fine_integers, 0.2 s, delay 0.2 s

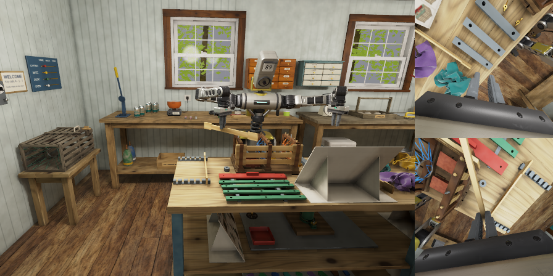R 493 -298 1087, 0 0 -100, 76 -65 0, 8. L 361 430 1091, 0 0 -100, -87 -50 0, 19. Base. Camera 1808 -343 1403, -96 -3 -28, -4 100 1
49298,-29840,108747,28526,13075,19,788,36117,42995,109130,-27160,15778,30,1889,0,0,0

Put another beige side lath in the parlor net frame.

49221,-29879,108760,28525,13079,19,0,36118,42985,109232,-27153,15772,15,1889,0,-3,-1968
